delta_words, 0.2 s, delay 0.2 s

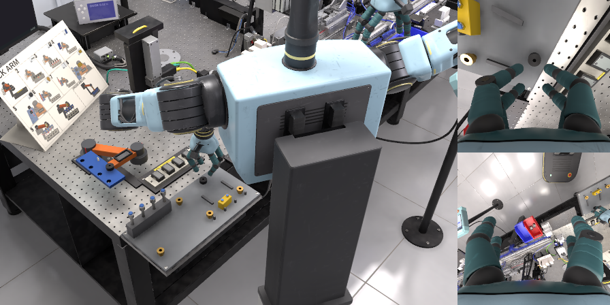R 397 684 1222, 0 100 0, -95 0 -30, 112, tips 19 -66 131, 19 66 131, -19 66 131, -19 -66 131. L -78 1126 1195, 0 100 0, -94 0 35, 30, tips 19 23 131, 19 -23 131, -19 -23 131, -19 23 131. Base. Camera 1180, 0 67 75, 100 0 0

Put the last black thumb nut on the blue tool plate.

R right 0 tipaway 0 L left 2 down 9 close 1t500500500i500499500m500500500r500500500 B500500500
